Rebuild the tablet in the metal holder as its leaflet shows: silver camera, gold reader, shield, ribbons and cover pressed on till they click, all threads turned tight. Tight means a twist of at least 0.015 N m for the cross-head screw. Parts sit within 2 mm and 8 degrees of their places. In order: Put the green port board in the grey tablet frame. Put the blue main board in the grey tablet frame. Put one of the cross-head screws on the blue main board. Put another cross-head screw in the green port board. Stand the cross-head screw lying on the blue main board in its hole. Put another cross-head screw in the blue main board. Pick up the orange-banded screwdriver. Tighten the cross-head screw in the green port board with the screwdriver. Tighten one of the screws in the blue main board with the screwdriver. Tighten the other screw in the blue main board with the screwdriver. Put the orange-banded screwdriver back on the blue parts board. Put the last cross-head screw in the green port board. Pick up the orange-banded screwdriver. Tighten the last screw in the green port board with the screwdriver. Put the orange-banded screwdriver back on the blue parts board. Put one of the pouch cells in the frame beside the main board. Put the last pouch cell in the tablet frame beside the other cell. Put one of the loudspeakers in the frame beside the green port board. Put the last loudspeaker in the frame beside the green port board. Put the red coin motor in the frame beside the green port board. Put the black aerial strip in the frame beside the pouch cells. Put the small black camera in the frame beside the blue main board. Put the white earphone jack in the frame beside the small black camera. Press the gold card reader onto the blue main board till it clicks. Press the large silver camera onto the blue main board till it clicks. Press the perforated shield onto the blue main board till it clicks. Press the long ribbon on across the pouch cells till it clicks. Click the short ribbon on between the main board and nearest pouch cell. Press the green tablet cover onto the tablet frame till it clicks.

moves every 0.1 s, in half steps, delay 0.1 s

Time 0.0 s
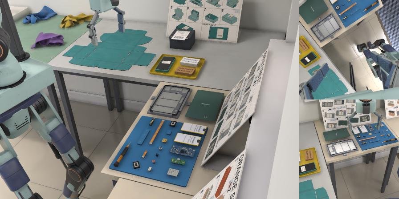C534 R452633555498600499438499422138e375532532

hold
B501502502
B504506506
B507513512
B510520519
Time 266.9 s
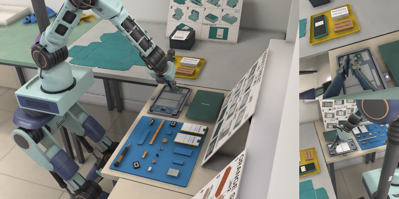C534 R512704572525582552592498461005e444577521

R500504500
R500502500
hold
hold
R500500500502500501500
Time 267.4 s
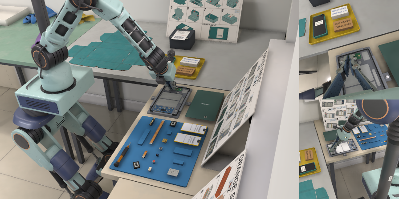C534 R512704572524582552592498461005e444577520

R500500500503500504500
hold
hold
hold
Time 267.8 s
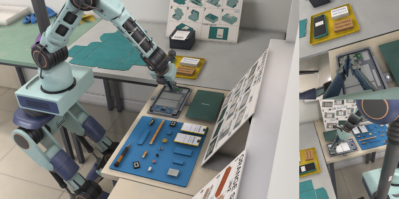C534 R512704572523582553592499461005e445577520

R500500500500498500500
R500500500502496501500
hold
hold
hold
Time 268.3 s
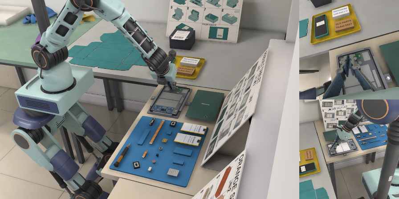C534 R512704572522581554593500462005e445578520

R500502500
R500504500
hold
hold
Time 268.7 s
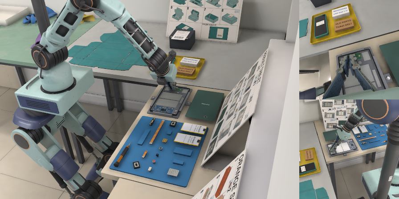C534 R512705572522581554593500462005e445578520

hold
hold
hold
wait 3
R500502500
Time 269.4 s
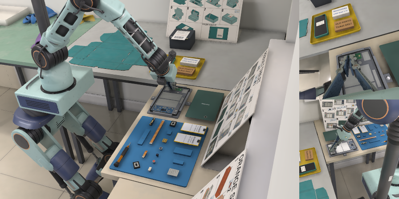C534 R512705572522581554593500462005e445578520

R500504500
hold
hold
hold
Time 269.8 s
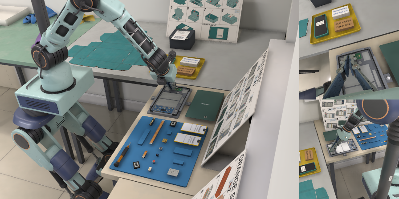C534 R512705572522581554593500462004e446578520

hold
hold
R500500500
R500498500
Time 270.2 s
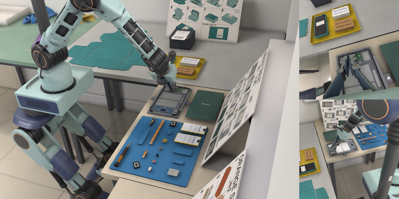C534 R512705572522581554593500462004e445578520

R500494500
R500492500
hold
hold
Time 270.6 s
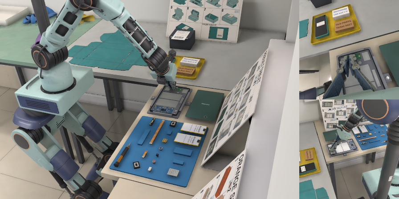C534 R512704572522581554593500462004e445577520

hold
R496492494
R493486483503500499500
R484484468506500496500
R481488453509500495500
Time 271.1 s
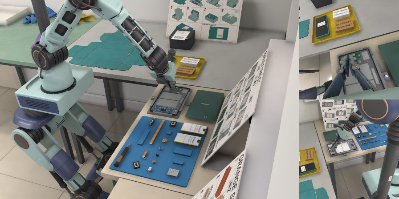C534 R511702569523580555593500462004e441576518

R473490440511500496500e469502458
R468494429512500497500
R465498421513500495500
R465502416514500494500
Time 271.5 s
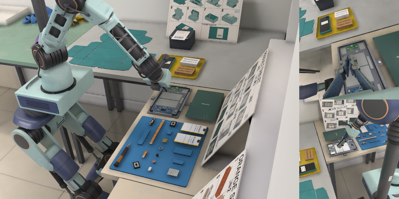C534 R504700555525575561592500462004e434577507

R466506419514498494500
R467510426513498495500
R473512440510500498500
R480514455506500496500
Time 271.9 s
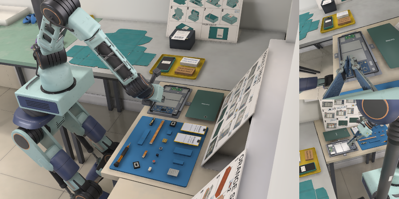C534 R497701538528567568593499462004e427583495

R486518469504500497500
R494518481503500499500
R497512492
hold
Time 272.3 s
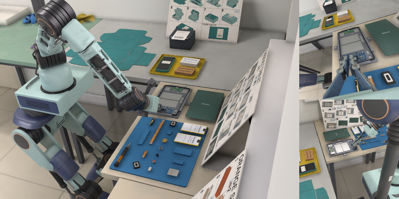C534 R494705532529565571593499462004e426587490

hold
hold
R500500500
R499498497
R497498496
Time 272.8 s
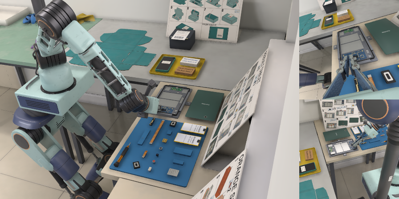C534 R494705532529565570593499462004e426587490

hold
hold
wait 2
R500498500
R499498497
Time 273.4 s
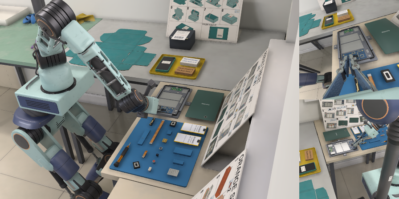C534 R494705531529565570593499462004e425586490

hold
hold
hold
hold
R500498500
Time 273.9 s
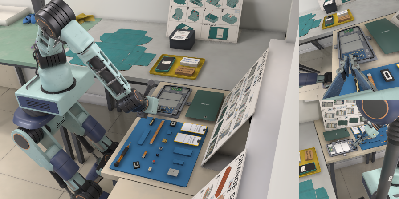C534 R493704531529565570593499462004e425586490

R498498499e504496506
R498498499
hold
hold
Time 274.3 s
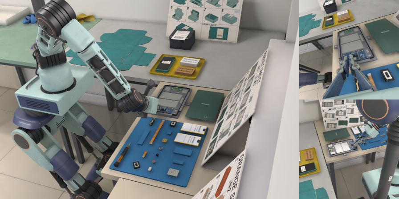C534 R493704531529565570593499462004e426586491

R502500501
hold
R501504503
R499506502
R500504500
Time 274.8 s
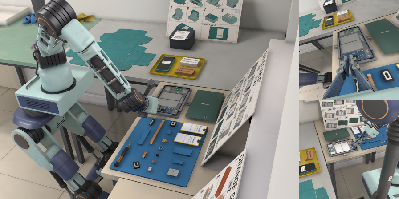C534 R493705531529565570593499462004e426586491

hold
hold
hold
hold
R498500499
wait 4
R499500497
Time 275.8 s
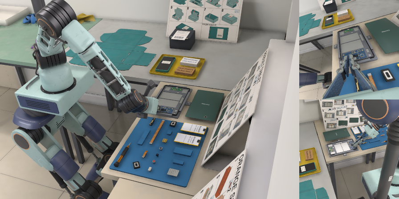C534 R493705531529565570593499462004e426586491

R499498497
hold
hold
hold
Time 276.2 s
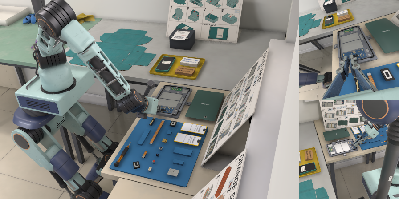C534 R493705531529565570593499462005e426586491

R499496502492500503500
R501494503481500506500
R501494507472500513500
R503498508466500515500
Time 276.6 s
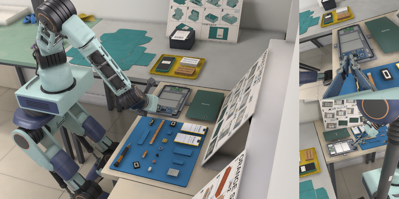C534 R493704531527572564593499462005e427579499

R503498508470500512500
R504498506479500507500
R503500504
hold
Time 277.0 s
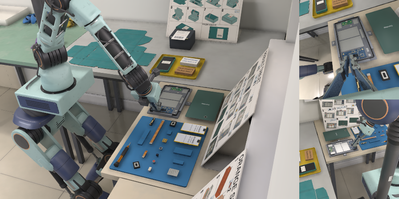C534 R494703533521585549593499462005e430573510

hold
hold
R499502502499500502500
R499504502
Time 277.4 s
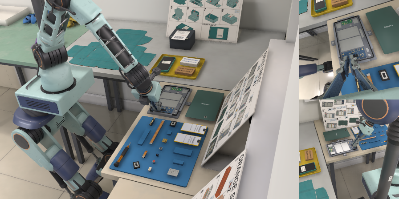C534 R494703533520585549593499462005e430573510

hold
R500502500
hold
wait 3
R503500499
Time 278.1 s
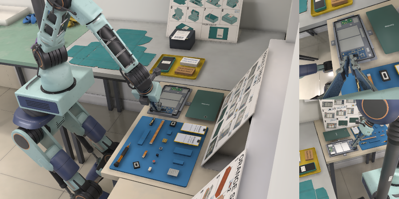C534 R494704533520585549593499462005e430573510

R503502499
R500504500
hold
hold
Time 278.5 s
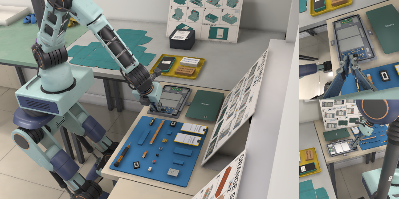C534 R494704533520585549593500462005e431574510

hold
R500500500499500502500
R500500500496500503500
hold
hold
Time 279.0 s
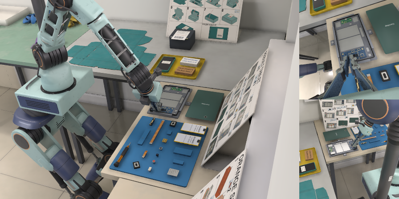C534 R494704533519586547593500462005e431573511

hold
hold
R500502500
R500504500
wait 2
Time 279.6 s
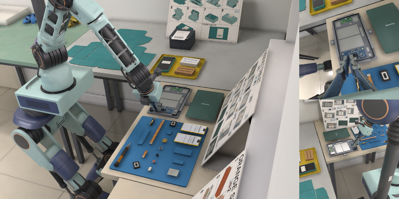C534 R494705533519586547593500462004e431573511

hold
R500500500
R500498500
R500494500
R500492500
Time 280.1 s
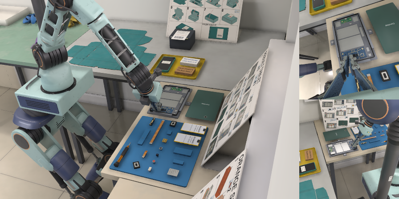C534 R494704533519586547593500462004e431573511

hold
R500498500
hold
hold
R503492508503500499500
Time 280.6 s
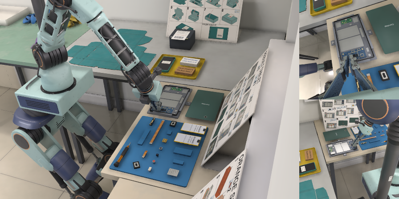C534 R494703533519586547593500462004e431573512

R509486518505500498500
R515484534505500498500
R521486548506500496500
R527490564509500495500
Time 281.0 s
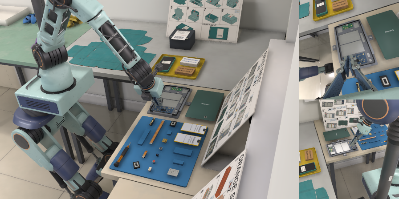C534 R497700540521584551593500462004e431572513

R533494574513500495500
R538498583513500495500
R539500585514500494500e531520495
R537504585512500493500e532524493
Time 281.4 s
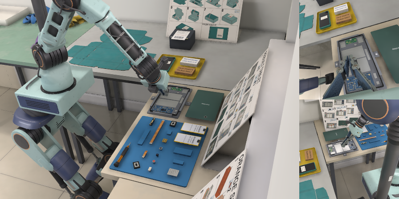C534 R505700558523578559593500463004e436576512

R534508577512500494500
R528510562511502496500
R523514549509502495500
R514516531506500496500
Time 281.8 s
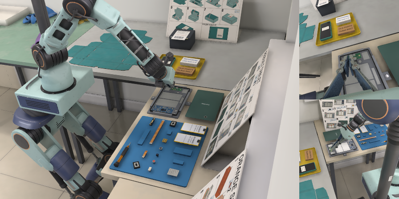C534 R512702572526572564593500462004e443582509

R507514517504500497500
R503508508
R501504503
hold
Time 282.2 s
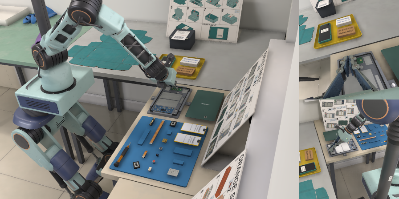C534 R513704575527571565593500462004e445585507

hold
R492498521500484500500
R484498541500468500500
R484500548500462500500
R483500545500462500500
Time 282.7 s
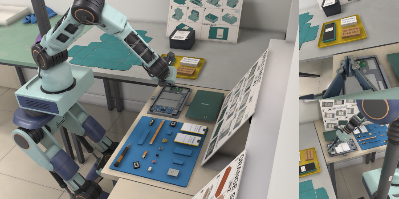C534 R511704580516571569597499477005e450586513

R481500544500462500500
R481500544500462500500
R483502540500462500500
R485502535500464500500
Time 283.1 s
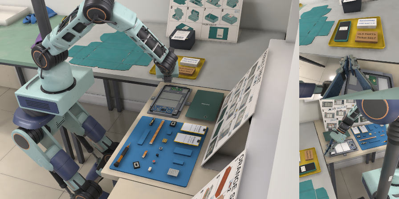C534 R507704590496571570600499506005e457589520

R491502522500478500500
hold
hold
R501500498500500500500
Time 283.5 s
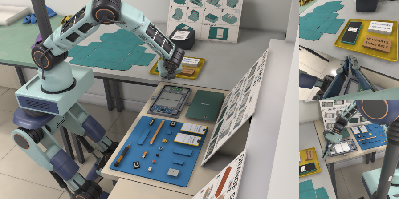C534 R505704594486571569598499520005e459591522

hold
hold
R502486496494512499495
R504474491486524497500e462444524
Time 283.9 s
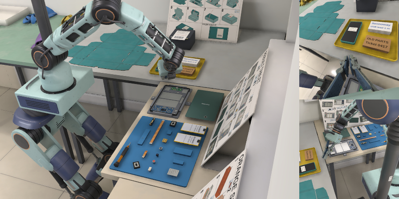C534 R505704594487571569598500519005e458589523

R510474478479536498500e450430538
R518484467473546500500
R524496460470550503500
R523506462469548505500
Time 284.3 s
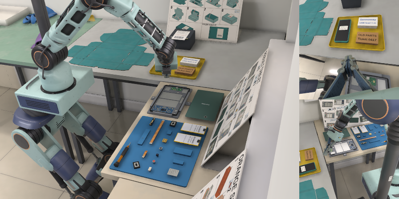C534 R508699588506582556599500489000e448575532

R518516473476540504500
R512520484483528503500
R506514492492514503500
R503504499497504501500
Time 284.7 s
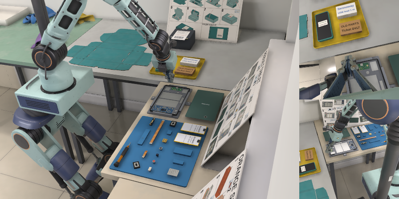C534 R512703583517590540593499463000e446572541

hold
R500500500
hold
hold
R500504500
